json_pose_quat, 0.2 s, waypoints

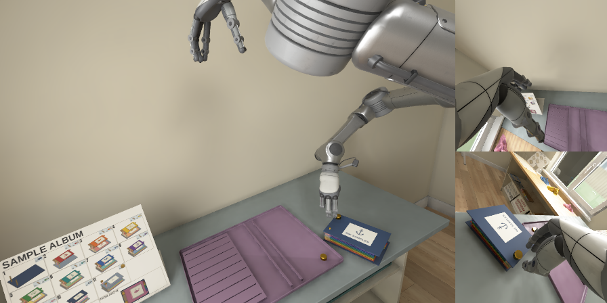R 457 -150 80, 0 3 -100, -1 100 3, 29, tips 15 28 134, 25 73 135, 7 74 136, -11 43 71. L 691 73 706, 0 0 -100, -100 0 0, 104, tips 9 10 133, 25 -112 135, 6 -113 135, -11 -113 131. Base. Camera 379 609 690, 51 -77 -38, -86 -48 -18
{"right": {"position": [0.457, -0.150, 0.080], "rotation": [0.002, -0.003, 1.000, 0.016], "gripper": 0.029, "thumb": [0.015, 0.028, 0.134], "index": [0.025, 0.073, 0.135], "middle": [0.007, 0.074, 0.136], "ring": [-0.011, 0.043, 0.071]}, "left": {"position": [0.691, 0.073, 0.706], "rotation": [0.000, -0.707, 0.707, 0.001], "gripper": 0.104, "thumb": [0.009, 0.010, 0.133], "index": [0.025, -0.112, 0.135], "middle": [0.006, -0.113, 0.135], "ring": [-0.011, -0.113, 0.131]}, "base": [0.000, 0.000, 0.000]}

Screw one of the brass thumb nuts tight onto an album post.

{"right": {"position": [0.455, -0.151, 0.081], "rotation": [0.000, -0.125, 0.992, 0.017], "middle": [0.007, 0.074, 0.135]}, "left": {"position": [0.691, 0.074, 0.706]}}
